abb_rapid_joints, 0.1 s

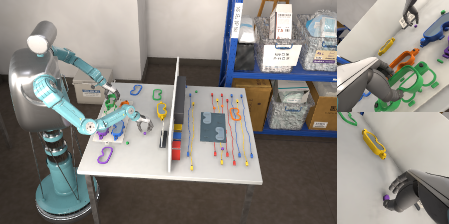R joints 36 16 -35 72 12 -59 31, 580 -178 35, -1 0 -100, 100 1 -1, 30, tips 15 24 124, 21 69 126, 4 69 125. L joints 40 50 -69 113 24 -54 48, 432 179 69, 0 0 -100, -93 37 0, 41, tips 15 -18 124, 21 -74 125, 4 -74 126. Torso joints 388. Base. Camera 195 -1877 1483, 24 76 -60, 95 -30 1
T_ROB_R: MoveAbsJ [35.7,15.6,-35.2,71.7,11.8,-58.7,30.6], vmax, fine, tool0;
T_ROB_R: g_MoveTo 29.9;
T_ROB_R: Set_thumb [15.5,24.3,124.3];
T_ROB_R: Set_index [21.4,69.2,125.7];
T_ROB_R: Set_middle [4.3,69.2,125.4];
T_ROB_L: MoveAbsJ [40.2,49.8,-68.9,112.6,24.5,-54.4,47.7], vmax, fine, tool0;
T_ROB_L: g_MoveTo 40.7;
T_ROB_L: Set_thumb [14.9,-18.3,124.2];
T_ROB_L: Set_index [21.3,-73.8,125.4];
T_ROB_L: Set_middle [3.9,-74.2,126.0];
Set_torso [387.7];
Set_base [0.0,0.0,0.0];

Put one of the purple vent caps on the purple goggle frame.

T_ROB_R: MoveAbsJ [35.6,15.6,-35.3,71.9,11.5,-58.8,30.8], vmax, fine, tool0;
T_ROB_R: Set_thumb [16.1,24.0,123.7];
T_ROB_R: Set_index [21.4,69.1,125.7];
T_ROB_R: Set_middle [4.5,69.5,125.3];
T_ROB_L: MoveAbsJ [38.7,45.4,-69.7,112.4,20.7,-57.5,49.5], vmax, fine, tool0;
T_ROB_L: g_MoveTo 26.1;
T_ROB_L: Set_thumb [15.3,-28.5,122.9];
T_ROB_L: Set_index [21.1,-67.0,124.3];
T_ROB_L: Set_middle [4.0,-70.8,124.4];
Set_base [-0.1,-0.1,0.0];
